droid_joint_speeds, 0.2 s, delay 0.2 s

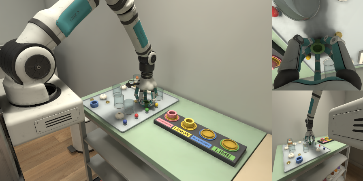R joints -12 48 99 0 32 -9, 591 110 28, 0 0 -100, 94 34 0, 40, tips 0 -27 146, 26 -9 147, 17 22 146, -16 23 146, -26 -8 147. Torso joints 725. Base. Camera -27 -618 581, 54 71 -45, 80 -60 0

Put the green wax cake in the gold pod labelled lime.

[0.28, -0.26, 0.10, 0.00, 0.16, -0.28, 0.84, 0.000, 0.000, 0.000, 0.000, 0.000, 0.000, 0.000, 0.000, 0.000, 0.000, 0.000, 0.000, 0.000, 0.000, 0.000, 0.000, 0.000, 0.000, 0.00]
